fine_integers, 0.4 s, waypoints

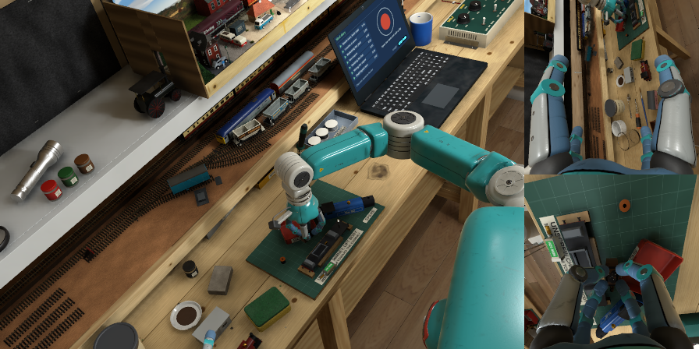R 498 -242 68, -1 0 -100, 33 -94 -1, 17, tips 0 -14 123, 17 0 123, 0 16 124, -16 0 123. L 446 269 347, 39 -76 -52, -91 -24 -34, 126, tips 0 73 123, 73 0 123, 0 -73 123, -73 0 123. Base. Camera 84 495 1090, 41 -60 -68, -90 -38 -20
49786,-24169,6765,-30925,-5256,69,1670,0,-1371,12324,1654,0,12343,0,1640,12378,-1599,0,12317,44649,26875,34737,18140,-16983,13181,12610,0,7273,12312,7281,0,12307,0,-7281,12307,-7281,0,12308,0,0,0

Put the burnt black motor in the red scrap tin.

54512,-27268,6451,-31374,-1823,-11,194,0,-450,11827,189,0,11631,0,69,11565,-243,0,11674,44622,26889,34740,18135,-16988,13191,12610,0,7274,12311,7281,0,12307,0,-7282,12307,-7282,0,12307,-9,0,1
